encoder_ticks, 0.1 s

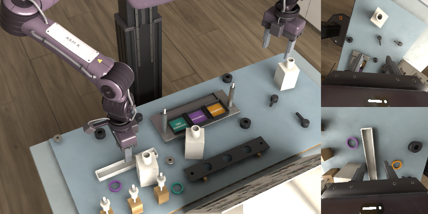R joints 98 56 -120 97 -66 1 41, 472 -314 924, 0 0 -100, -100 1 0, 50. L joints 132 42 -131 113 -69 24 85, 452 210 1091, 0 0 -100, 94 35 0, 64. Torso joints 807. Base. Camera 1178 -545 1933, -60 30 -74, 45 89 -1
3163,2685,684,3154,1294,2064,2515,50,3554,2523,560,3335,1267,2320,3017,64,807,0,0,2048

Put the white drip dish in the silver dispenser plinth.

3163,2685,685,3152,1293,2067,2514,17,3563,2571,527,3350,1264,2297,2782,57,807,0,0,2048
